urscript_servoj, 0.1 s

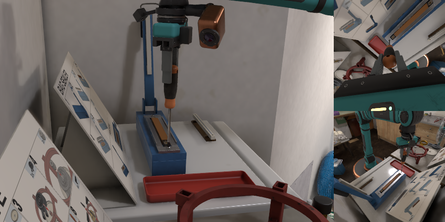R joints 17 6 78 0 95 -159, 686 -196 250, 0 0 -100, -62 -78 0, 31. Camera 975 570 429, -33 -89 -31, -94 34 2
servoj([0.3032, 0.1097, 1.3598, 0.0000, 1.6654, -2.7739])
rq_move(183)

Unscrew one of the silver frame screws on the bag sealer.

servoj([0.3032, 0.1125, 1.3455, 0.0005, 1.6778, -2.7565])
rq_move(205)
